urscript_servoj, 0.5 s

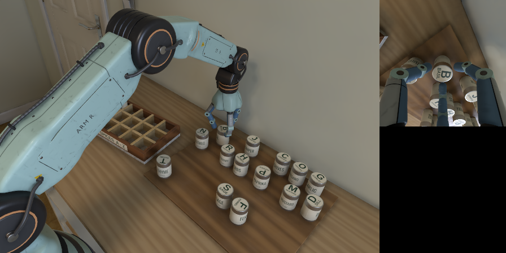R joints -5 50 65 -1 59 68, 637 57 78, 1 0 -100, 46 -89 0, 50, tips 0 -33 146, 29 17 146, -28 16 146. Torso joints 317. Base. Camera 26 -410 678, 54 57 -62, 73 -69 1
servoj([-0.0891, 0.8806, 1.1403, -0.0101, 1.0375, 1.1889])
rq_move(165)
set_thumb([0.000, -0.033, 0.146])
set_index([0.029, 0.017, 0.146])
set_middle([-0.028, 0.016, 0.146])
set_torso([0.317])
set_base([0.000, 0.000, 0.0000])

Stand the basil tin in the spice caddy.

servoj([-0.0891, 0.8883, 1.1436, -0.0103, 1.0255, 1.1890])
rq_move(177)
set_thumb([0.000, -0.029, 0.146])
set_index([0.025, 0.015, 0.146])
set_middle([-0.025, 0.014, 0.146])
